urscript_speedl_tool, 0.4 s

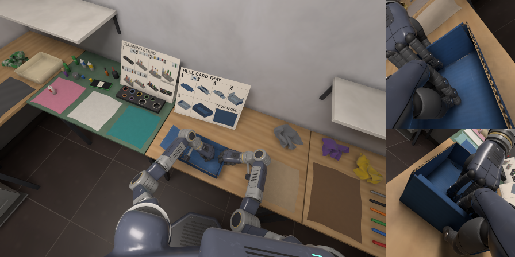R 225 977 344, -14 99 6, -93 -15 34, 6, tips 16 44 121, 20 65 126, 4 64 125, -13 63 122, -28 63 109. L 125 988 370, 6 100 -1, -96 6 28, 0, tips 13 -52 121, 22 -45 123, 3 -50 124, -12 -50 122, -28 -53 109. Base. Camera 1004, 4 86 50, 100 -5 0

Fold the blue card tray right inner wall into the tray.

speedl(in_tool([-0.001, 0.006, 0.010, 0.01, 0.01, -0.01]), a=5) # right
rq_move(254) # right
set_thumb([0.000, 0.002, -0.001]) # right
set_index([0.000, 0.003, 0.001]) # right
set_middle([0.001, 0.003, 0.003]) # right
set_ring([-0.002, 0.003, 0.001]) # right
set_little([-0.001, -0.003, 0.002]) # right
speedl(in_tool([-0.010, -0.009, -0.035, 0.04, -0.01, -0.01]), a=5) # left
rq_move(255) # left
set_thumb([-0.010, 0.084, 0.040]) # left
set_index([0.006, -0.052, 0.020]) # left
set_middle([-0.001, -0.029, 0.011]) # left
set_ring([0.000, -0.009, 0.000]) # left
set_little([0.000, -0.009, 0.000]) # left
set_base([0.000, 0.000, -0.002])
